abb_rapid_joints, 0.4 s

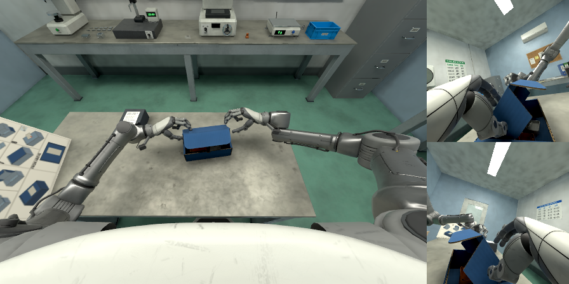R joints 45 52 -79 85 8 45 71, 574 -83 147, -17 79 -59, 38 60 70, 50, tips 13 17 134, 25 83 135, 7 85 135, -11 43 72. L joints 11 40 -17 108 110 -46 -44, 546 134 126, 4 -75 -66, -50 55 -67, 42, tips 14 -21 134, 26 -80 135, 6 -80 135, -11 -43 71. Torso joints 790. Base. Head 0 56. Camera 127 1 676, 56 0 -83, 0 -100 0
T_ROB_R: MoveAbsJ [45.2,52.3,-79.2,84.9,8.2,45.5,70.6], vmax, fine, tool0;
T_ROB_R: g_MoveTo 50.1;
T_ROB_R: Set_thumb [13.1,17.5,134.1];
T_ROB_R: Set_index [25.4,82.8,134.9];
T_ROB_R: Set_middle [6.6,84.7,135.2];
T_ROB_R: Set_ring [-10.7,43.5,71.7];
T_ROB_L: MoveAbsJ [11.2,40.3,-17.5,108.3,109.9,-45.6,-43.9], vmax, fine, tool0;
T_ROB_L: g_MoveTo 42.3;
T_ROB_L: Set_thumb [13.8,-21.3,134.0];
T_ROB_L: Set_index [25.7,-80.0,135.4];
T_ROB_L: Set_middle [6.5,-79.7,135.3];
T_ROB_L: Set_ring [-10.6,-43.4,71.3];
Set_torso [789.9];
Set_base [0.0,0.0,0.0];
Set_head [0.0,56.0];

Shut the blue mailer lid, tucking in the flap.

T_ROB_R: MoveAbsJ [36.9,60.5,-69.1,105.1,10.4,20.2,70.0], vmax, fine, tool0;
T_ROB_R: g_MoveTo 58.5;
T_ROB_R: Set_thumb [12.6,12.9,134.0];
T_ROB_R: Set_index [25.8,88.0,135.3];
T_ROB_R: Set_middle [6.6,87.5,135.1];
T_ROB_R: Set_ring [-10.7,44.2,71.3];
T_ROB_L: MoveAbsJ [18.2,47.3,-24.8,112.8,99.4,-47.3,-36.8], vmax, fine, tool0;
T_ROB_L: g_MoveTo 39.3;
T_ROB_L: Set_thumb [13.7,-23.0,133.8];
T_ROB_L: Set_index [25.4,-77.7,135.1];
T_ROB_L: Set_ring [-10.6,-43.7,70.6];
Set_base [0.0,-0.1,0.0];
